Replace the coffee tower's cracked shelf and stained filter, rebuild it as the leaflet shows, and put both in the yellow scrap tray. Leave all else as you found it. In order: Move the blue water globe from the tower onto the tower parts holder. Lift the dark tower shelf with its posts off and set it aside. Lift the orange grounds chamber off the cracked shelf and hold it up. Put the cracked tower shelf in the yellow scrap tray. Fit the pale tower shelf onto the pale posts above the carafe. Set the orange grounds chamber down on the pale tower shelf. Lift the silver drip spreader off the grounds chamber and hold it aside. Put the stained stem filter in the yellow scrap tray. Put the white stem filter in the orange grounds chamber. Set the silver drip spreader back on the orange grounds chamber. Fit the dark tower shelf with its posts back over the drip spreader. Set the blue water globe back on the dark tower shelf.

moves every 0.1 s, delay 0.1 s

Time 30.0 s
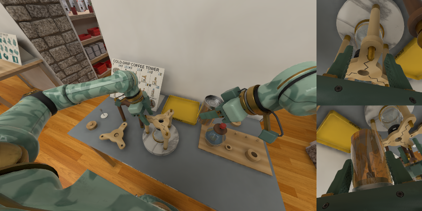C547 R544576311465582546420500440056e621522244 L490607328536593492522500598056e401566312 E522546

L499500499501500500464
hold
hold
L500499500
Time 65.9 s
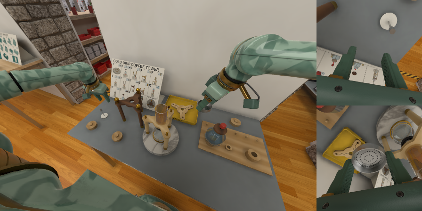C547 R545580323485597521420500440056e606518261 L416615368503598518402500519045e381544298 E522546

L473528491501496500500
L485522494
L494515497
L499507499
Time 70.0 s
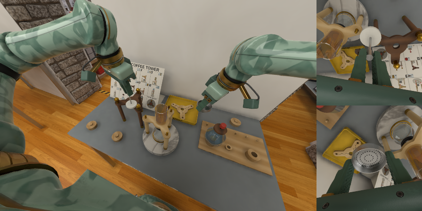C547 R545580323485597521420500440056e606518262 L475566329512598513428500570012e396532313 E522546

Re500500501 L552487492500510499500e541466515
L550490493500509499500e542469512
L543496494501506499500e537485511
L533507495500504499500e529500510
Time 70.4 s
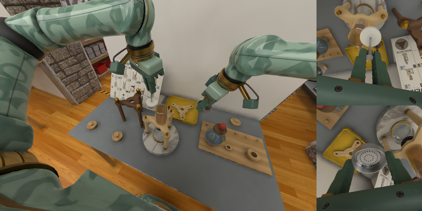C546 R545580323485597521420500440056e606518262 L496561326514598511438500578012e415521322 E522546

L520510498e518505507
L508511499
L502507499
L500504499
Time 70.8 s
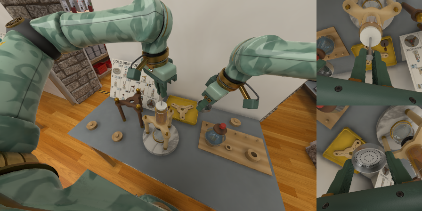C547 R545580323485597521420500440056e606519262 L504565325515598511440500580012e424522324 E522546

hold
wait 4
L499500500
hold
hold
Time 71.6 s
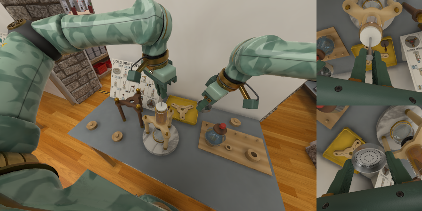C547 R545580323485597521420500440056e606519262 L504566326515598511440500580012e424523325 E522546

hold
L500503499
L500508499
L500514499
L500519499
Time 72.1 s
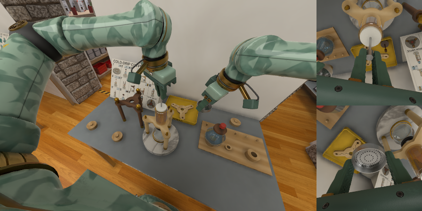C547 R545580323485597521420500440056e606519262 L504568326515598511440500580012e424524325 E522546

L500521499
L499521499
L499521499
L500521500
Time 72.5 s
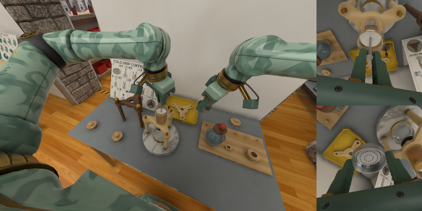C547 R545580323485597521420500440056e606519262 L504577325515598511440500580012e424529326 E522546

L500520500
L500519499
L500515499
L499510499
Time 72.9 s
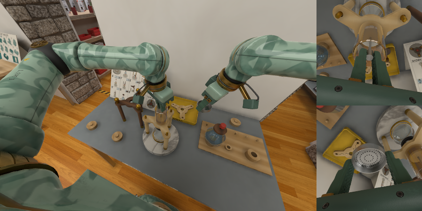C547 R545580323485597521420500440056e606519262 L504586326515598511440500580012e424535327 E522546

hold
hold
hold
L500500500500500500510
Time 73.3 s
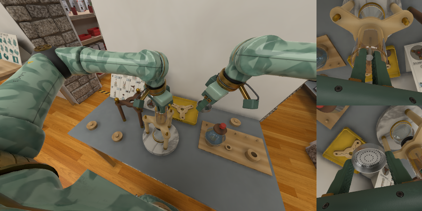C547 R545580323485597521420500440056e606519262 L504589325515598511440500580012e424537327 E522546

L500500500500500500509
L500499499
L500499499
L500496499
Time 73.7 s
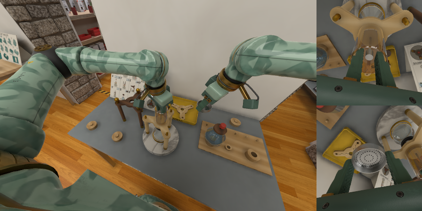C547 R545580323485597521420500440056e606519262 L504589325515598511440500580021e424537327 E522546

L500490500
L498483501
L496478502500501500500
R496498499 L487479508500503500500
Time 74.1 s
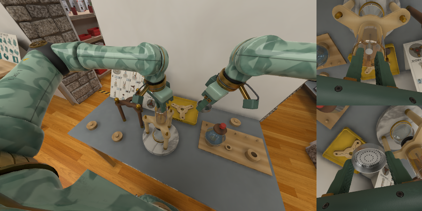C547 R545580323485597521420500440056e606519262 L503584326515598511440500580021e423534326 E522546

R490497500 L474484517500506500500
R479496501 L463492524500510499500
R466494502 L457499528500512499500
R455492502 L456503529500513500540
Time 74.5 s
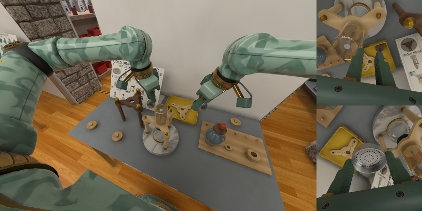C547 R541579323485597520420500440056e603518264 L494578332517598510448500585021e413533323 E522546

R448492502 L456506530501513500540
R446494502 L456510529501513500540
R446497502 L457513529500513500540
R453501502 L460517528500513500532
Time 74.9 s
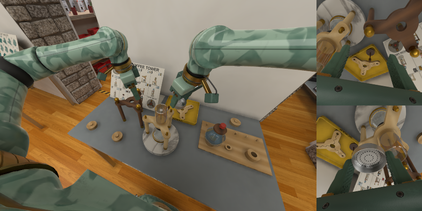C547 R517576324485597520420500440056e588514272 L473582347520598506467501595081e398539315 E522546

R464507501 L463523527501513500500
R477510501 L472529522501511500500
R489511500 L483533515501508500500
R497508499 L493528508501505500500
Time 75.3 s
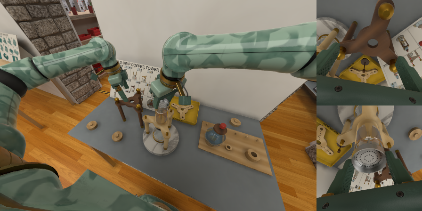C547 R503580325485597521420500440056e574515277 L459592358521598502485501599098e392544310 E522546

L500519503
R501500499 L502510500
L501504500
L501501500
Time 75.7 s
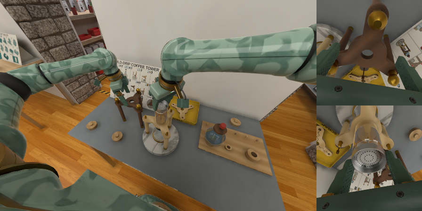C547 R503581325485597521420500440056e574516278 L458600359521598502488500599098e392548310 E522546

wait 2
L500499499
hold
R500501500 L502503499
R500504501 L504506498500499500500
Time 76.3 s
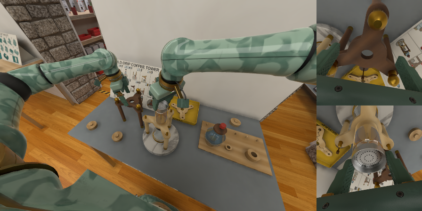C547 R503581325485597521420500440056e574516278 L458600359521598503487500599098e392548310 E522546

R500505501 L504510498
R500505500 L503512499
R500505499 L503513500
R500504499 L503513500
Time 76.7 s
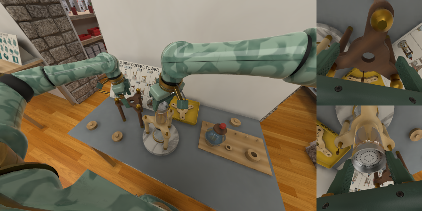C547 R503583325485597521420500440056e574517278 L460604359521598503487500599098e393549310 E522546

R501503499e500500500 L502511499
R500502499e500498499 L501507500
L501504500
hold
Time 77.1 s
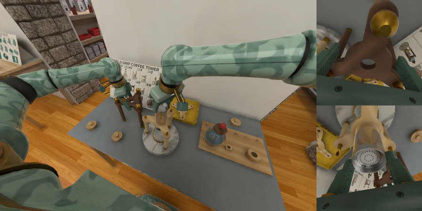C547 R503584325485597521420500440056e573517278 L460608359521598503487500599098e394551311 E522546

L500499499
L500499499500500500468
hold
R501500500
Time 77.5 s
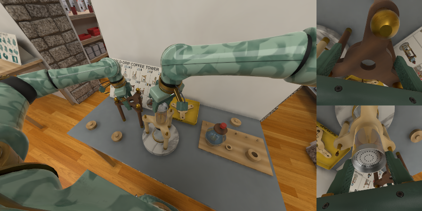C547 R503584325485597521420500440056e573516278 L460608359521598503487500599093e394551311 E522546

hold
hold
hold
R500500499500500500519 L500494499
L500487499
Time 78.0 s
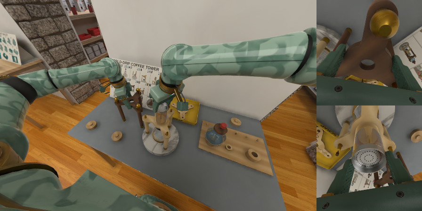C547 R503584325485597521420500440056e573516278 L460608359521598503487500599079e394551311 E522546

L501474500
R500499499 L501463500500502500500
R500492499 L501453499500504500500
R502485499 L502447497500505500500
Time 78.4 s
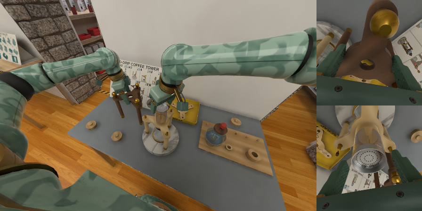C547 R503584325485597521420500440075e573516278 L460597358520598502488500599079e394548311 E522546

R512481497 L503444495501506500500e502478502
R524482495 L504445494500506500500e503477502
R539489492 L505445491500506499500
R550498490 L507447488500506499500
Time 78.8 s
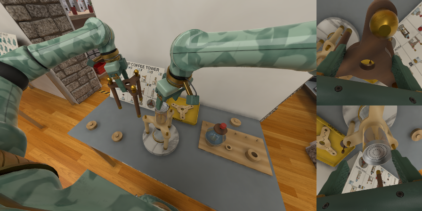C547 R510577324485597521420501440075e578513275 L462575357520598500497500600078e395540312 E522546

R554506488503503502500 L509452483500506500500
R553512486506506503535 L512460478500505500500
R552516484509508503500 L515474472500505500500
R551518484511510504500 L518486467500505500500
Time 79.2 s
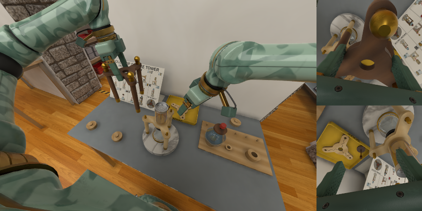C547 R533581319483594528417502445105e599515265 L465557349521598499505500600078e397532313 E522546

R549519483512511505500 L524495463500505499500
R548521483512511505500 L532498462500506499500
R547523483512511505500 L540499466499507500500
R545527484512511505500 L545498473499506500500
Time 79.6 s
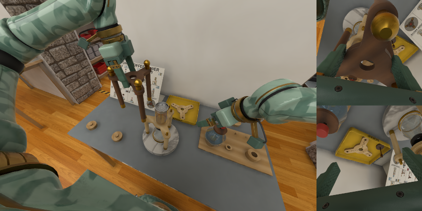C547 R554589312482586548409504460110e620524248 L477556334520598498513499599078e400529315 E522546

R542532485513511504500 L546498481500505499500
R537537486513511504500 L543499487500505499500
R527543489513511505500 L536502491500504499500
R518548493512511504500 L527505494
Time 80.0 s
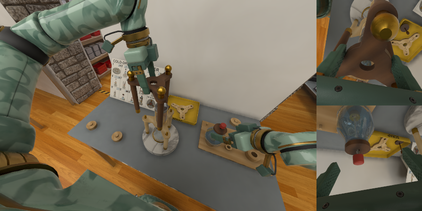C547 R571604306486574565403502476110e631541227 L495556326519598496521500598078e414525322 E522546

R511546498510509503500e499536488 L516506496
R506538502507506502500 L507505498
R502526506504503501500 L501503499
R500515508
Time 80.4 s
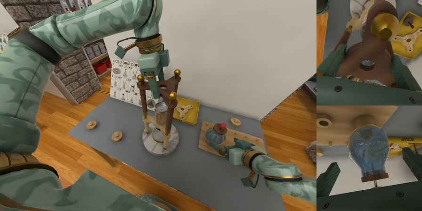C547 R575622305491565575401500488110e631557220 L502560325520598496521500598077e421526325 E522546

R500506505
hold
hold
R499503504 L499498500499500499500
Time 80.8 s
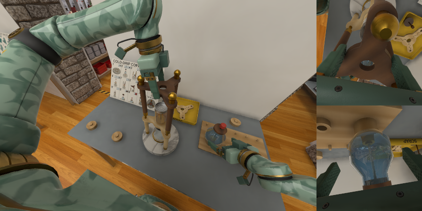C547 R575625307491564576401500488110e630560222 L502560325520598496521500598077e421527325 E522546

R498507509 L498500501
R497511514 L498503501
R497513517 L498505500
R498514517 L499504499
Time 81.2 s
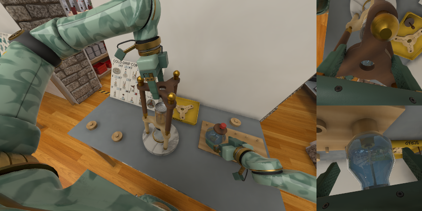C547 R574629312491565576401500488110e629562225 L501561325521598495521501598077e421528325 E522546

R498513516 L500503499
R498509512 L500501499
R499506507
R499503503
